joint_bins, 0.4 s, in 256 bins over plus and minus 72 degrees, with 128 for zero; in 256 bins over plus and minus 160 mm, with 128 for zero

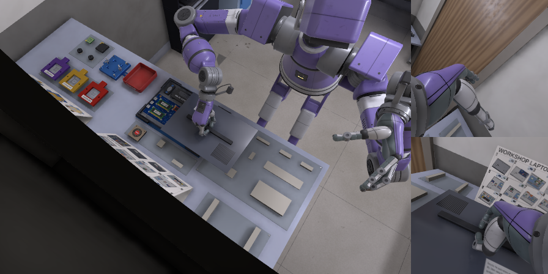R joints 63 74 -50 138 44 -61 70, 426 -189 77, 2 25 -97, 100 2 2, 4, tips 18 32 107, 19 59 108, 7 45 63, -10 42 56. L joints 96 38 -2 132 38 -115 111, 486 247 502, 79 -56 -24, -57 -82 5, 96, tips 15 12 123, 21 -106 124, 4 -106 125, -13 -107 122. Torso joints 426. Base. Camera 848 133 1089, -35 -28 -90, -58 81 -3

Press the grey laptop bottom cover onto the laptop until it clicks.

117 160 128 120 144 167 112 0 128 128 128 128 128 129 128 128 128 128 129 128 128 128 128 128 128 128 128 255 128 128 128 128 128 128 128 128 128 128 128 128 128 128 128 128
